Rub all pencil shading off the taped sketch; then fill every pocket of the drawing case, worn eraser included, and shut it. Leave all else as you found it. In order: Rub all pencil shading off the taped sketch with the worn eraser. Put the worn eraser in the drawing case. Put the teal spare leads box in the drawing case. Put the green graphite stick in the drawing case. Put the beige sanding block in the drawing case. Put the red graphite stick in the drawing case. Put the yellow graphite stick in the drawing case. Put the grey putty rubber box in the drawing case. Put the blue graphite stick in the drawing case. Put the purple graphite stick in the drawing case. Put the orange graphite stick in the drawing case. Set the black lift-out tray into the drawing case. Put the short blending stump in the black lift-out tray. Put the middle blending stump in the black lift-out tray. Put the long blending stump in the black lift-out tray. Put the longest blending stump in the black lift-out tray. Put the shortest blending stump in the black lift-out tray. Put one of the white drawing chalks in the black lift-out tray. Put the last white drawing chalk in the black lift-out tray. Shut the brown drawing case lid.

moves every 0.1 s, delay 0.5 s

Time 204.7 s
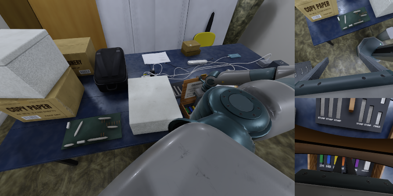C551 R596673369500600500596500526012e642557316 L371588220501595530600500498128e379551120 E455552

hold
R501495500
R501486500
R499472498e505493487
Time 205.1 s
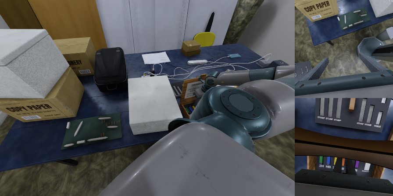C551 R596673369500600500596500526021e641557316 L371588220501595530600500498128e379551120 E455552

R496456496499500500500e507490482
R492442495498500499500e507489482
R489431494497500499500e505486485 Le500501500
R485425496497500499511e502486492 Le500500501
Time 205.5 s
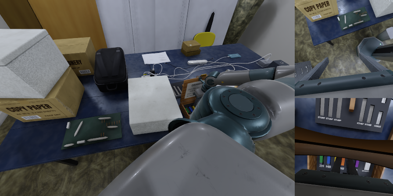C551 R596673369500600500596500526018e641557316 L371588220501595530600500498128e379551120 E455552

R482423499496499499500e499487501
R479424504496499499500e496490512 Le500500500
R476425510496499499500e492492523
R473431519496500499500e486495538
